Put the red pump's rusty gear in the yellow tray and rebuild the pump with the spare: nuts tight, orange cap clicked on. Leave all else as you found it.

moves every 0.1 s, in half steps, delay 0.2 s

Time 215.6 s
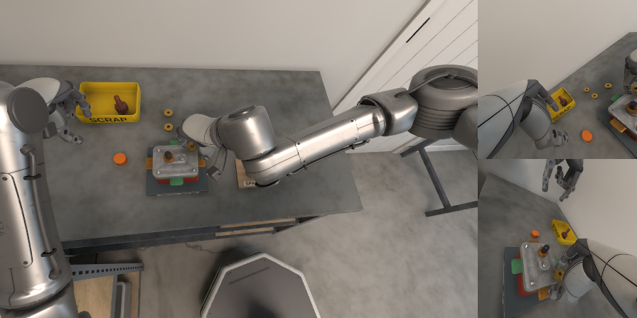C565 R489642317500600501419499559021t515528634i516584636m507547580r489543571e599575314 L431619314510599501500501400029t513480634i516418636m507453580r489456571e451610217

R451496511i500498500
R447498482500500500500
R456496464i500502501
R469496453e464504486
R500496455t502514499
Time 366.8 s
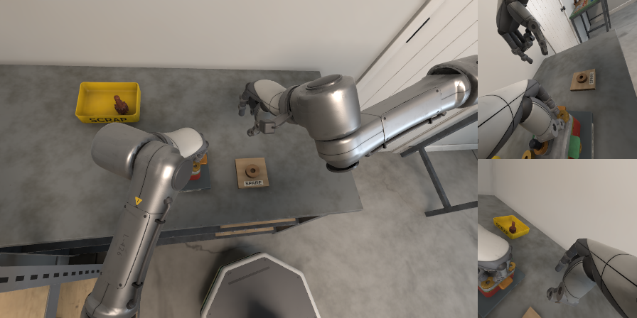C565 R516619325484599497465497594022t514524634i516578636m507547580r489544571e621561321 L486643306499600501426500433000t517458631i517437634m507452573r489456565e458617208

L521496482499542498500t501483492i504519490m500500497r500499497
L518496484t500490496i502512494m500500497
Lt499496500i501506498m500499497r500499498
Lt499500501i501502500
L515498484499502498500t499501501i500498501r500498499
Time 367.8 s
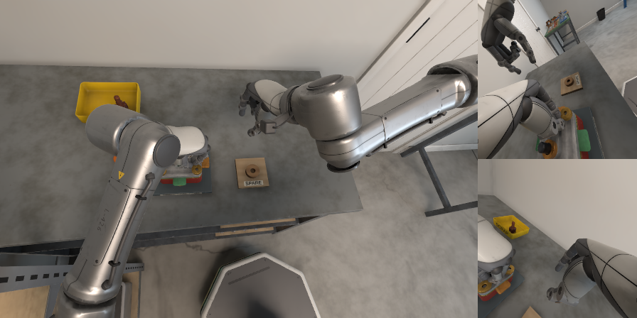C565 R517619324483599497465497594023t514524634i516578636m507547580r489544571e622561321 L486643306500600500411500454000t517458633i518441634m508452568r489454561e454613212

Lt499504501i499497501m499500505r500501504e592542523
Lm499500505r500501504e593534528
Le594528532
Lm499500503r500501502e594520535
Li501504500r500500502e584512536
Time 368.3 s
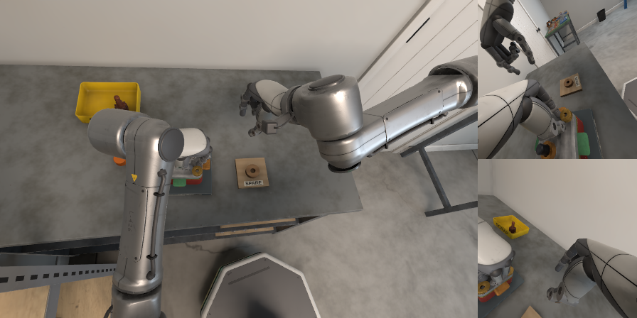C565 R517619324483599497465497594023t514524634i516578636m507547580r489544571e622561321 L488643305501600500411501454003t516463634i517436635m507453576r489456567e477623217

hold
Lm500500501e520500514
Li499498500
Lt500499500
hold
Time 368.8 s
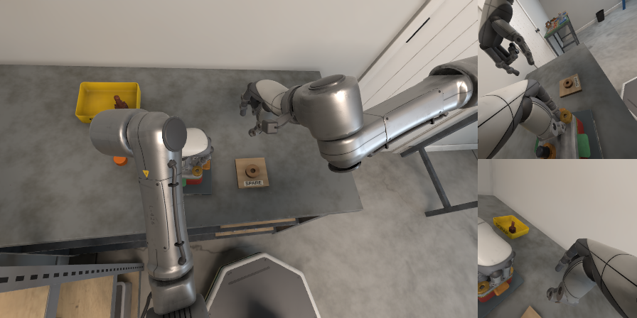C565 R517619324483599497465497594023t514524634i516578636m507547580r489544571e621561321 L488643305500600500411500455002t516464634i518439635m507453578r489456569e488625221

hold
L497498503t500503500i500496500
L491498508t498510500i499489500m499500501r500500501e475490508
L491496508t497515500i499484500m499500502r500501502e467490505
L494490508t498514500i499485500e466490503
L497476508m500500501r500500501e464488505
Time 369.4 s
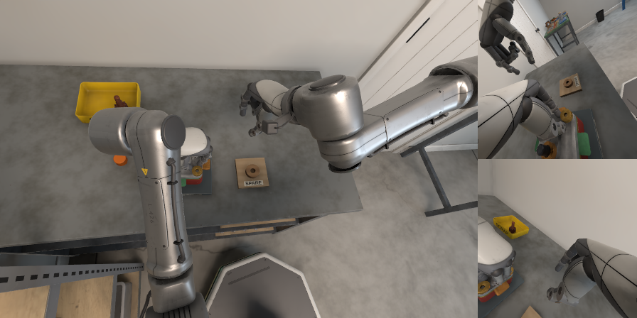C565 R517619324483599497465497594023t514524634i516578636m507547580r489544571e621561321 L487643305500600499411500454009t516467634i517432635m507453579r489456570e485624221

L497460505e456484504
L500442503503494500500e447480503
L497438497500486500500e439478497
L474448501500476500500e430474489
L444466506500470500500e425472483
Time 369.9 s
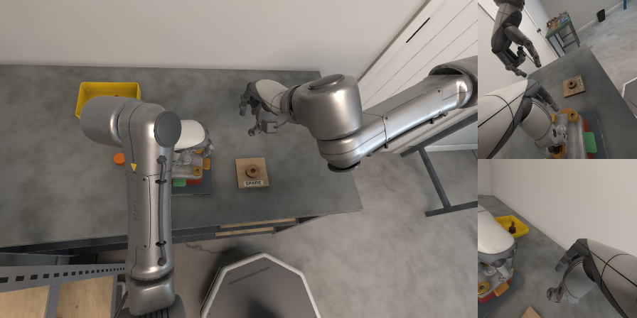C565 R517619325483599497465497594023t514524634i516578636m507547580r489544571e621561321 L486635307500600500412500452027t514479634i516419635m507453580r489456571e474621221

L424484510502466499500e443478483
L417494511502464499500
L417500511502462499500
L417500511500460500500
L420502511501460502500
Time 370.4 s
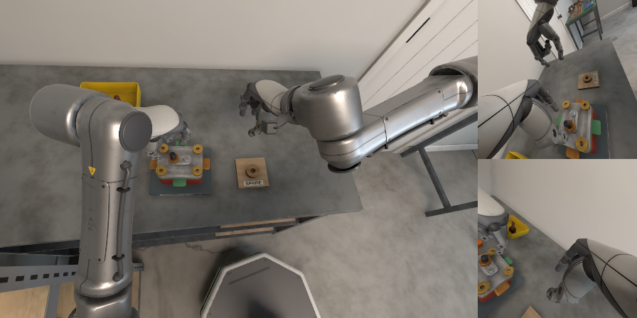C565 R517619324483599497465497594023t514524634i516578636m507547580r489544571e621561321 L470629309500600500429500429027t514479634i516419635m507453580r489456571e461616216

L418502513501460502500
L417508511500460503500
L420516511500460503500
L430532511501462502500e510506502
L441550509501462502500e520512501
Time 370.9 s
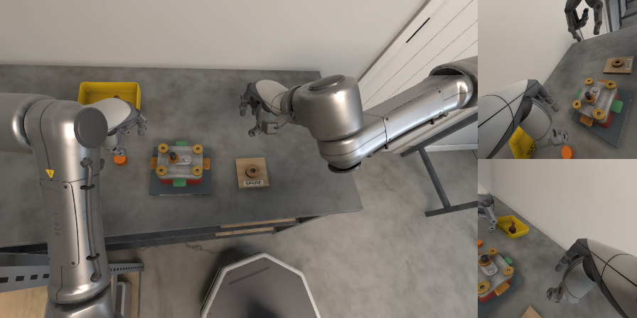C565 R517619324483599497465497594023t514524634i516578636m507547580r489544571e621561321 L448630312501600499458500409027t514479634i516419635m507453580r489456571e458615215

L461564504500464503500e530520495
L481572503500468503500e537524491
L496570498500476503500e537522491
L503560497501486502500
L504536499
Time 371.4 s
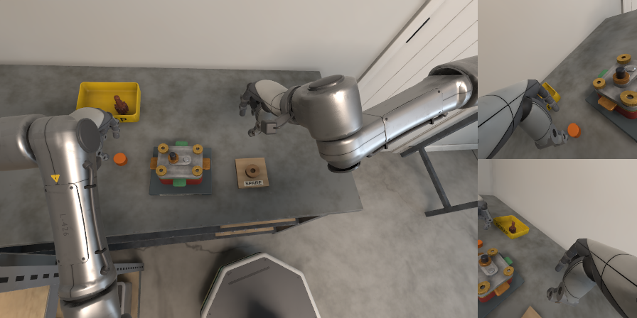C565 R517619324483599497465497594023t514524634i516578636m507547580r489544571e621561321 L436645314501600499488500401027t514479634i516419635m507453580r489456571e465620213

L504514499501498502500
hold
hold
hold
hold
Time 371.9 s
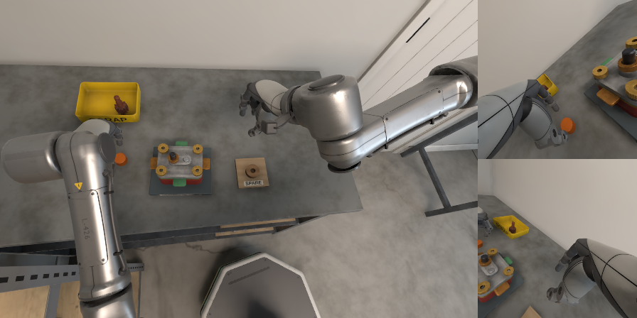C565 R517619324483599497465497594023t514524634i516578636m507547580r489544571e621561321 L437652314501600500493500400027t514479634i516419635m507453580r489456571e467621212

hold
L500514497500506500500
L499532498500510500500
L499538498500508503500
L502532499501504502500
L503524497
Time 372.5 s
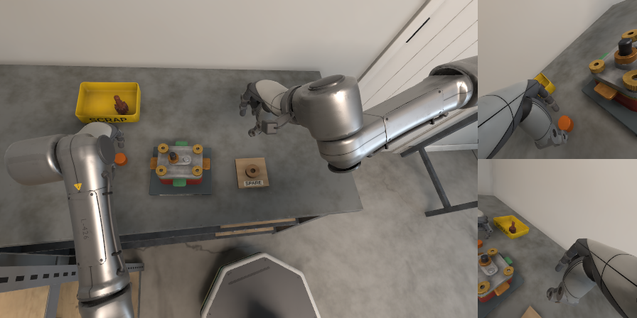C565 R517619324483599497465497594023t514524634i516578636m507547580r489544571e621561321 L436657314500600500488500401027t514479634i516419635m507453580r489456571e467621212

L503518497
L503510497
hold
hold
hold
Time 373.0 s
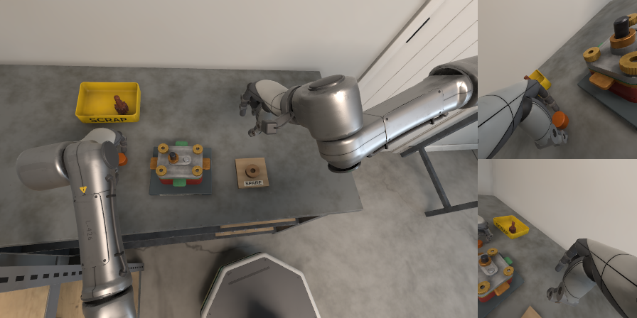C565 R517619324483599497465497594023t514524634i516578636m507547580r489544571e621561321 L436662314500600500488500401027t514479634i516419635m507453580r489456571e468621211

hold
hold
L502496499
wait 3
Lt501495500i500503500
Lt501494500i500506500
Li500510500
Lt501496500i500505500
Lt501496500i500505500
Lt500499500i499500500
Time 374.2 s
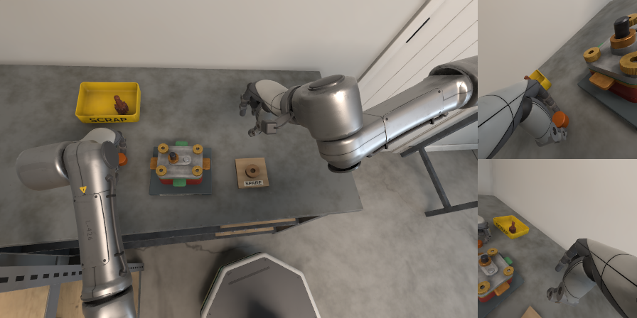C565 R517619324483599497465497594023t514524634i516578636m507547580r489544571e621561321 L436662314500600500488500401017t515473634i516427635m507453580r489456571e468621211

Lt500494498i501508498m500500499r500500499
Lt501486496i502516495m500500497r500500497
Lt501480494i503522493m500500496
Lt501480495i503520494r500500497
L503488497t501480494m500500497r500500497
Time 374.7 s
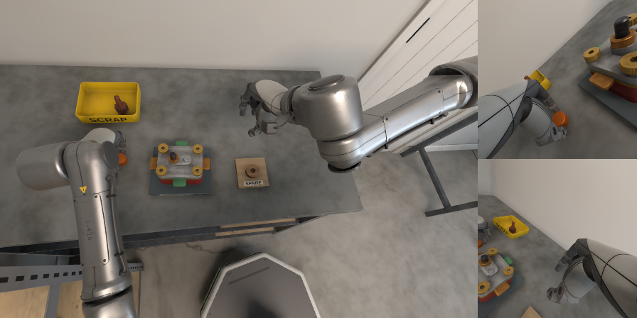C565 R517619324483599497465497594023t514524634i516578636m507547580r489544571e621561321 L436662314500600500488500401014t515472634i516429635m507453577r489456569e468621211

L503472497t501480494m500500497r500500497
L502448499t502480494m500500497r500500497
L502424499t501480495m500500497r500499497
L506408498t501480495m500500497r500499497
L513398497t501480495m500500497r500499497e484486524
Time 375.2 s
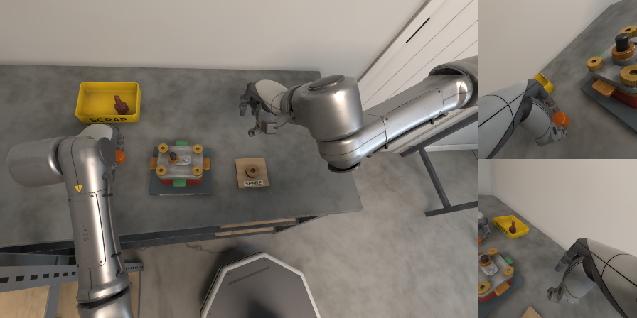C565 R517619324483599497465497594023t514524634i516578636m507547580r489544571e621561321 L436652314500600501488501401014t515471634i517429635m507453573r489456564e466620212

L534404494t501480494m500500497e497492524
L565422489t501480494m500499497r500499498
L590446485t501480494
L605466483t501480494m500499499r499498499
L610480484t501480494
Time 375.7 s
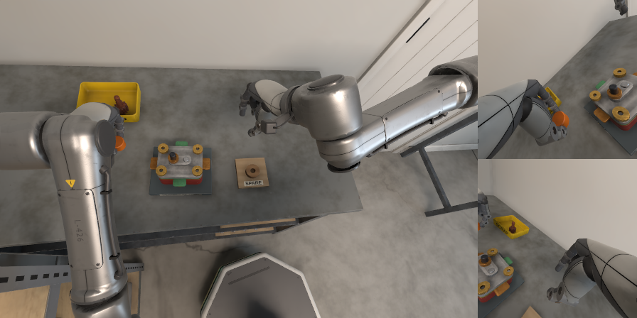C565 R517619324483599497465497594023t514524634i516578636m507547580r489544571e621561321 L447632312499600501488501401014t515471634i517429635m507452568r489454561e467620214

L607488483t501480494
L593494485t501480494
L575502488t501480494
L549506492t501480494
L522502494t501480494
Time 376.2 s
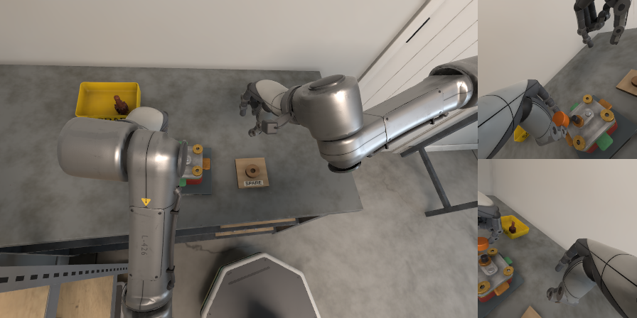C565 R517619324483599497465497594023t514524634i516578636m507547580r489544571e621561321 L470629309499600501488501401015t515471634i517429635m507452568r488453560e477625212

L506500498t501480494
L500498497499500498500t501480494
Lt501480494
Lt501480494
L502498499t501480494
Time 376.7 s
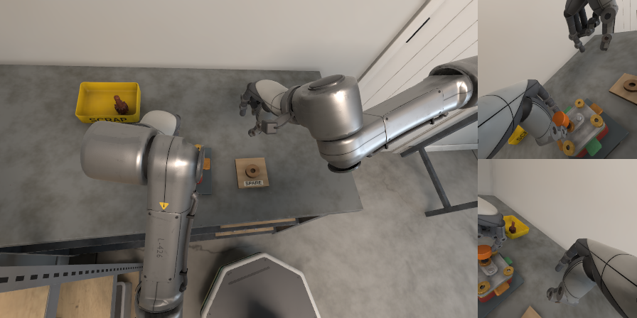C565 R517619324483599497465497594023t514524634i516578636m507547580r489544571e621561321 L475630308500600500488500401015t515471634i517429635m507452568r488453560e480626212

Lt501480494
Lt501480494
Lt501480494
Lt501480494
L502506499t501480494e507502502
L500516500t501480494e509502498
L500524500t501480494e508504493
L499526498t501480494
L500520497t502479494i503520494
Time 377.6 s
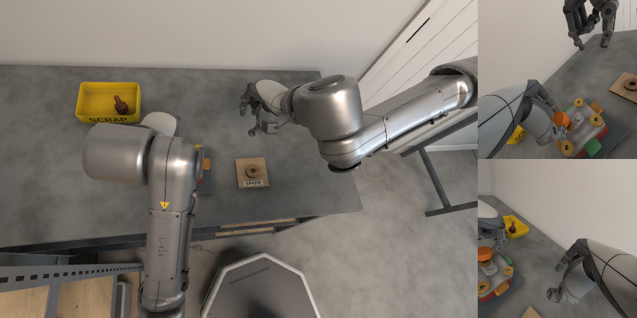C565 R517619324483599497465497594023t514524634i516578636m507547580r489544571e621561321 L474633309500600500488500401013t515470634i517430635m507452568r488453560e481627211

L502510499t501480494
Lt501480494
Lt501480494
L502500499t501479494
Lt501489497i501511497
Lt500499500i500501500
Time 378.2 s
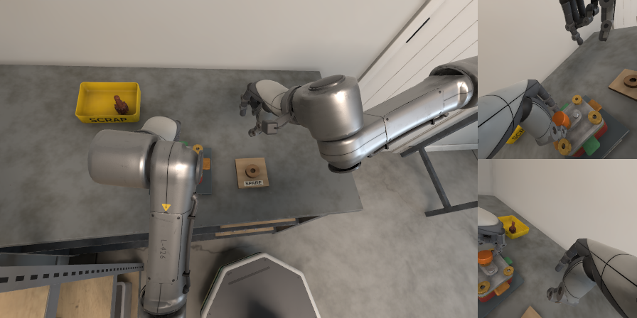C565 R517619324483599497465497594023t514524634i516578636m507547580r489544571e621561321 L474635309500600500488500401014t515471634i517430635m507452568r488453560e482627210

Lt500500499i500499500
Lt500499500
Lt500499500i500499500
Lt500501500i500499500
Lt499504500i500495500m500500501
Lt499505500i500494500m500501506r500502505
Lt499503500i499496500r500501505
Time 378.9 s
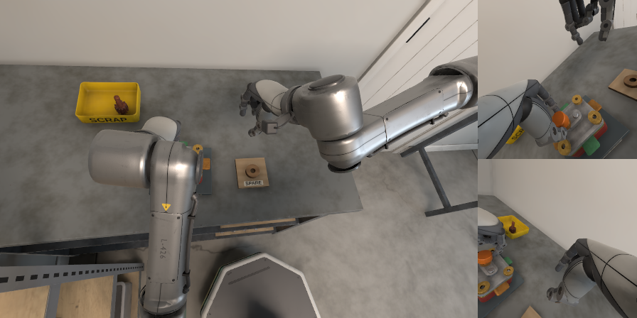C565 R517619324483599497465497594023t514524634i516578636m507547580r489544571e621561321 L474636309500600500488500401018t515474634i517427636m507452568r488453560e482627210

Lt500501500m500500506r500501506
L502490499t500499500m500500506r501501506
L502480499m500500506
L502470499m500501504r501502504
L502468499r500501502
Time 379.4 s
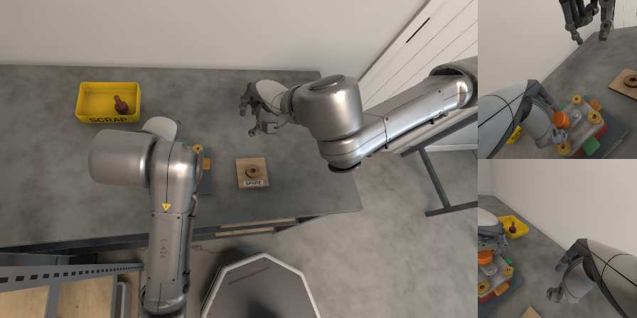C565 R517619324483599497465497594023t514524634i516578636m507547580r489544571e621561321 L474635309500600500488500401024t514477634i516422636m507453577r489455568e482627210

L502474499
hold
hold
hold
hold
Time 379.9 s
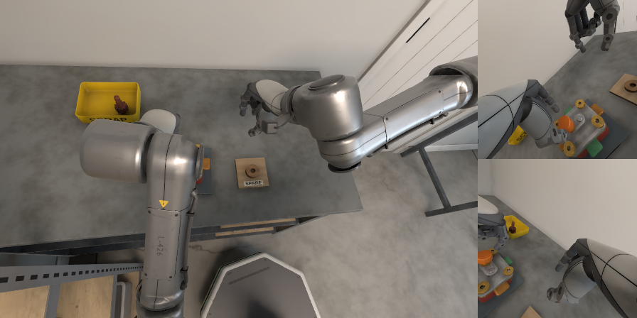C565 R517619324483599497465497594023t514524634i516578636m507547580r489544571e621561321 L475629309500600500488500401023t514477634i516422636m507453580r489456571e481626213

hold
Lt501497500i500504500m499500501
Lt501495500i500506500
Li500506500
L502498499t501496500i500506500m500499500
Lt500497500i500506499
Lt500497500i500506499
Lt500497500i500506500
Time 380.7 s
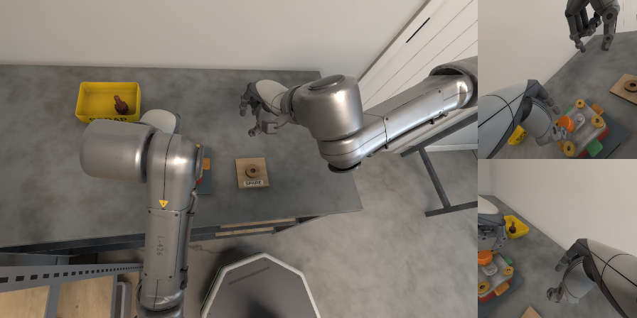C565 R517619324483599497465497594023t514524634i516578636m507547580r489544571e621561321 L475629309500600500488500401014t515471634i517429636m507453580r489456571e481626213

Lt500496500
Lt501496500i501504500
Lt501496500i501506500
Lt501496500
Lt500496500i500505500
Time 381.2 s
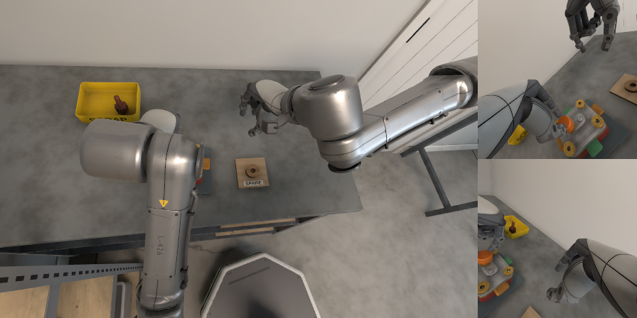C565 R517619324483599497465497594023t514524634i516578636m507547580r489544571e621561321 L475629309500600500488500401005t516466634i517437635m507453580r489456571e481626213

Lt500496501i500506500
Lt500496501
Lt501495500
Lt501493500
L502502499t501494498i501504499
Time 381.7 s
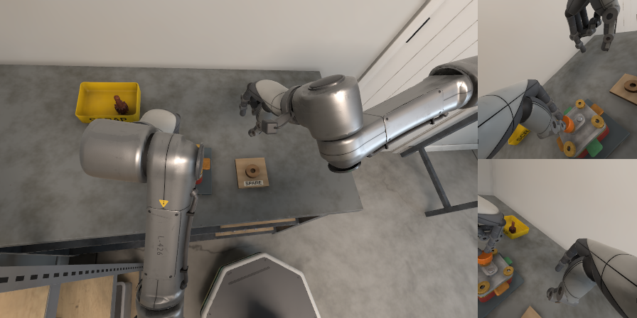C565 R517619324483599497465497594023t514524634i516578636m507547580r489544571e621561321 L475629309500600500488500401000t517460635i518444636m507453580r489456571e481626213

L502510499t502484494i503515494m500500498r500500498
L502516499t501492497i502509497m500500496r500500497
L500518497t500495499i500505499r500500497
L502524496t501490497i500510497m500500497r500500497
L500530497t502477491i503522490m500500497r500500497e494502487
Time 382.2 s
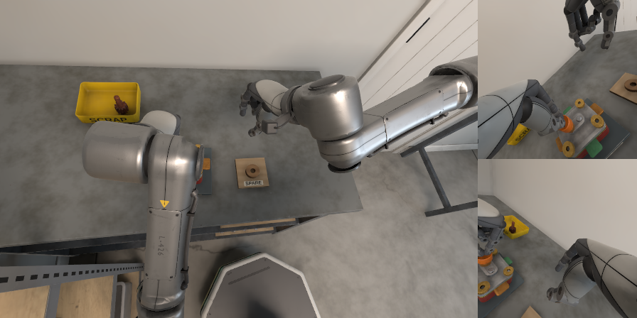C565 R517619324483599497465497594023t514524634i516578636m507547580r489544571e621561321 L475631309500600500488500401000t517456634i519446635m507453578r489456569e481626212

L502534499t504467483i507534481m500500497r500500497e491502484
Lt504466482i507535480m500500497r500500497
Lt504467483m500500497r500499497
Lt504467483m500500497r500499497
Lt504467483m500500497
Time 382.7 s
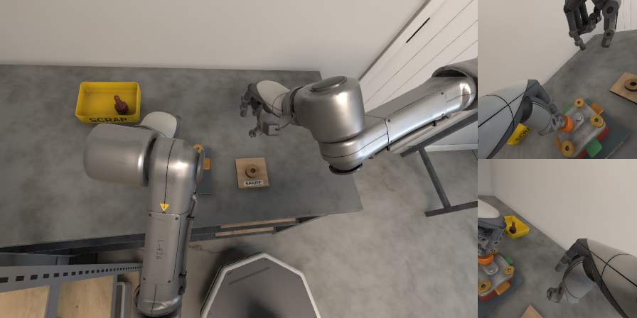C565 R517619324483599497465496594023t514524634i516578636m507547580r489544571e621562321 L475631309500600501488501401000t518455634i518446635m507453573r489456564e479626211

L500522497t504466483m500500497r500499498
L500504494t504466483m500499498
L500494494t504467483m500499498r500499499
L502492493t504467483r500499499
Lt504467483
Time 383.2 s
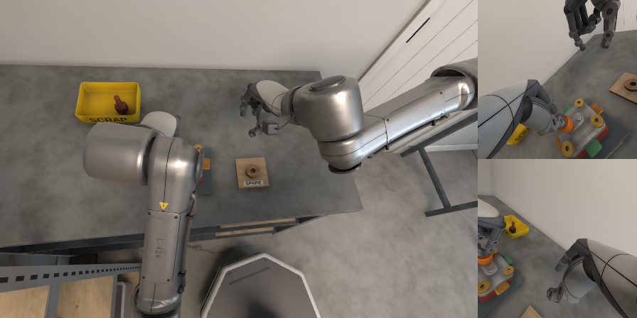C565 R517619325483599497465497594023t514524634i516578636m507547580r489544571e621562321 L475631309500600500488500401000t518455634i518446635m507452568r489455561e479626211

Lt504467483
L502498496t504467483
Lt504467483
Lt504467483
L498502501t504467483
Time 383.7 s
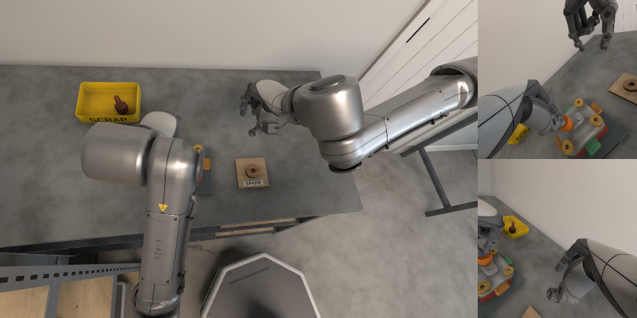C565 R517619324483599497465497594023t514524634i516578636m507547580r489544571e621561321 L475630308500600500488500401000t518455634i518446635m507452568r489454560e479626211

Lt506470485i506531483m500499499r500499499
Lt504478490i504523489m500499497r500499498
Lt503487494i503514494r500499498
Lt501496497i501505498m500499497r499499498
Lt500500498i499501499m501500500
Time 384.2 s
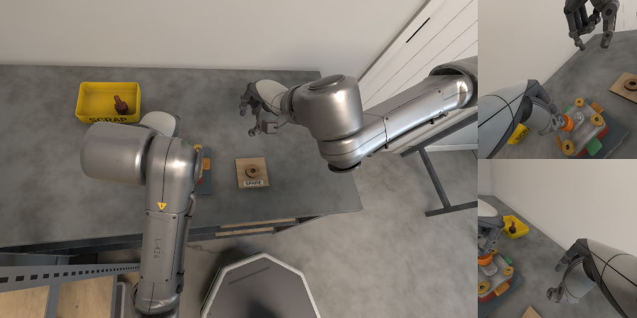C565 R517619324483599497465497594023t514524634i516578636m507547580r489544571e621561321 L474631308500600500488500401000t518455634i519446635m507451566r489453559e479626211

Lt499505500i497497501m500501503r500501502
Lt498514500i499484502m500502509r501504506
Lt497520500i498476501m500504511r501502509
Lt497518500i497477499m500501511r500502507
Lt498510500m500502505r500501506
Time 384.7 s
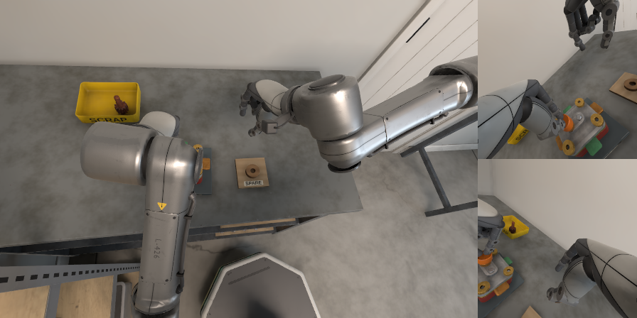C565 R517619324483599497465497594023t514524634i516578636m507547580r489544571e621561321 L474631308500600500488500401004t516465633i519438637m507452570r489455562e479626211

Li499496499m500499505r500501505
Lt500500501i500501500
hold
L502508499t500499500
L502518499t500499500i500501500
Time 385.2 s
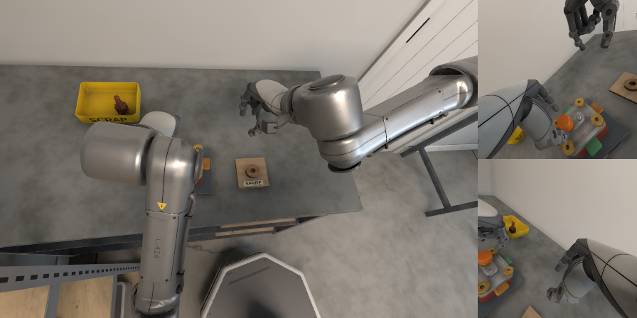C565 R517619324483599497465497594023t514524634i516578636m507547580r489544571e621561321 L474631309500600500488500401026t514478634i516420636m507453580r489457571e479626211

L502526499t500499500i500501500
L500524497
L500516497t500499500i500501499
Li500501500
hold
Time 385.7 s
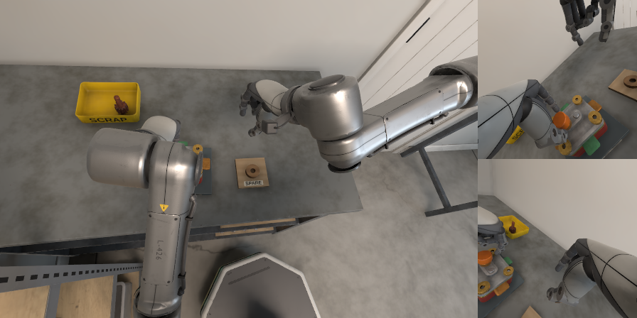C565 R517619324483599497465497594023t514524634i516578636m507547580r489544571e621561321 L474636309500600500488500401024t514477634i516421636m507453581r489457571e480627208

hold
hold
hold
L503498497
L503496497
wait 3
